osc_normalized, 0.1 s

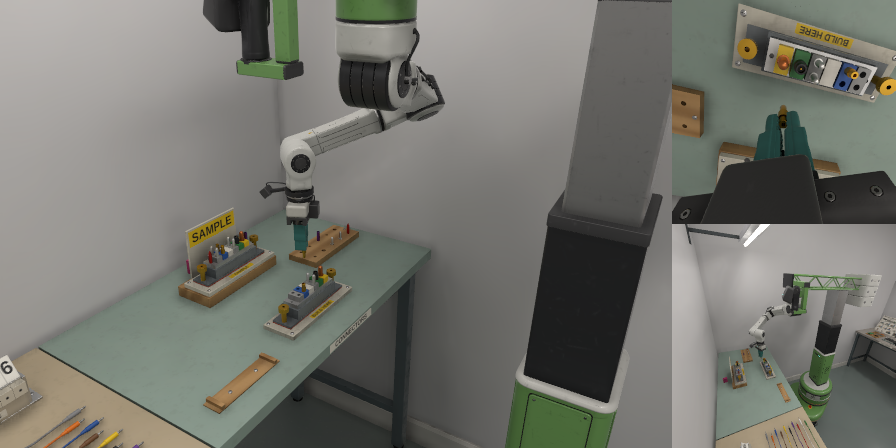R 586 -109 951, 0 0 -100, -40 91 0, 8. Base. Camera -170 939 1614, 48 -77 -43, -85 -53 -1

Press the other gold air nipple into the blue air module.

[-0.046, 0.117, -0.027, 0.000, 0.003, -0.017, 1.00, 0.000, 0.000, 0.000]
